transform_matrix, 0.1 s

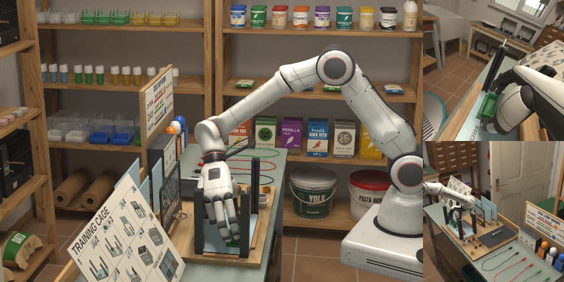R 463 282 71, -27 -3 -96, -37 93 7, 80, tips 21 16 177, 34 116 178, 9 117 178, -14 57 91, -31 56 82. Base. Camera -323 1701 889, 49 -81 -32, -86 -52 -1
matrix: -0.888 -0.371 -0.272 0.463 -0.376 0.926 -0.034 0.282 0.264 0.073 -0.962 0.071; gripper: 0.080; thumb: 0.021 0.016 0.177; index: 0.034 0.116 0.178; middle: 0.009 0.117 0.178; ring: -0.014 0.057 0.091; little: -0.031 0.056 0.082
base: 0.000 0.000 0.000

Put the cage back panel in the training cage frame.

matrix: -0.888 -0.371 -0.272 0.463 -0.376 0.926 -0.033 0.282 0.264 0.073 -0.962 0.092; gripper: 0.058; thumb: 0.021 0.029 0.177; index: 0.033 0.104 0.178; middle: 0.009 0.105 0.178; ring: -0.014 0.057 0.094; little: -0.030 0.056 0.084
